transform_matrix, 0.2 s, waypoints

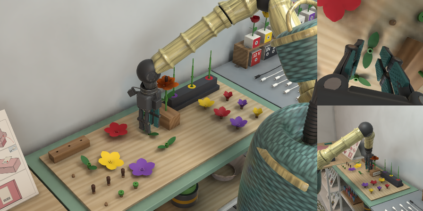R 704 -64 61, 0 0 -100, 8 -100 0, 37. Base. Camera -335 905 1126, 59 -58 -57, -70 -72 0
matrix: 0.997 0.077 -0.001 0.704 0.077 -0.997 0.003 -0.064 -0.001 -0.003 -1.000 0.061; gripper: 0.037
base: 0.000 0.000 0.000

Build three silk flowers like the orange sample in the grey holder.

matrix: 0.997 0.077 0.002 0.704 0.077 -0.997 0.004 -0.063 0.002 -0.004 -1.000 0.055
base: -0.001 0.000 -0.001
